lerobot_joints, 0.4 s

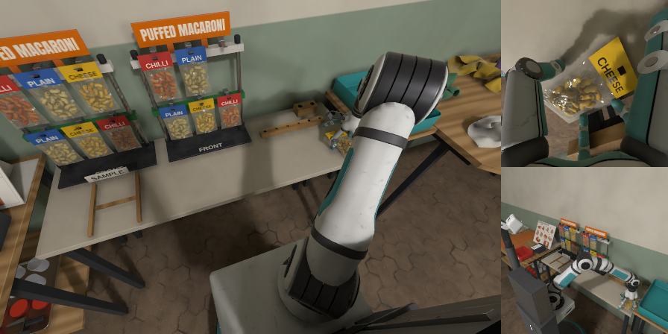R joints 45 36 89 -1 55 44, 481 -417 18, -1 -1 -100, 2 -100 1, 101, tips 0 -59 146, 112 -36 129, 34 48 146, -35 46 147, -113 -37 129. Torso joints 461. Base. Camera 12 160 680, 57 -20 -79, -33 -94 0
{"j1.pos": 44.5, "j2.pos": 36.0, "j3.pos": 89.3, "j4.pos": -0.6, "j5.pos": 54.6, "j6.pos": 44.4, "grip.pos": 64, "thumb_x.pos": 0.0, "thumb_y.pos": -59.1, "thumb_z.pos": 146.5, "index_x.pos": 112.3, "index_y.pos": -36.4, "index_z.pos": 129.5, "middle_x.pos": 34.2, "middle_y.pos": 47.5, "middle_z.pos": 146.4, "ring_x.pos": -35.0, "ring_y.pos": 45.7, "ring_z.pos": 146.8, "little_x.pos": -112.7, "little_y.pos": -36.5, "little_z.pos": 129.1, "t1.pos": 461.5, "forward.pos": 0.0, "left.pos": 0.0, "turn_left.pos": 0.0}

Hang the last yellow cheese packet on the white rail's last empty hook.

{"j1.pos": 44.8, "j2.pos": 36.3, "j3.pos": 89.0, "j4.pos": -0.3, "j5.pos": 54.5, "j6.pos": 43.8, "grip.pos": 59, "thumb_x.pos": 0.0, "thumb_y.pos": -53.6, "thumb_z.pos": 146.5, "index_x.pos": 112.4, "index_y.pos": -36.4, "index_z.pos": 129.4, "middle_x.pos": 31.2, "middle_y.pos": 43.0, "middle_z.pos": 146.4, "ring_x.pos": -30.7, "ring_y.pos": 43.4, "ring_z.pos": 146.9, "little_x.pos": -112.8, "little_y.pos": -36.5, "little_z.pos": 129.1, "t1.pos": 461.4, "forward.pos": -0.1, "left.pos": 0.0, "turn_left.pos": 0.0}
